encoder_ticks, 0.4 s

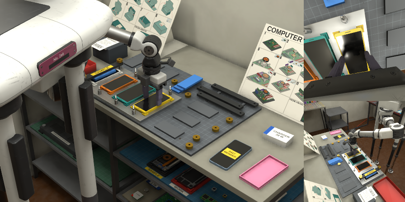R joints -49 101 102 124 88 74 -57, 630 -81 896, 1 0 -100, -29 -96 0, 60. Torso joints 672. Base. Camera -774 -891 1929, 73 42 -54, 49 -87 -2
1496,3197,3206,3460,3045,2891,1396,60,672,0,0,2048

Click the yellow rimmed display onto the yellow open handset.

1502,3190,3222,3456,3056,2886,1394,54,672,0,0,2048
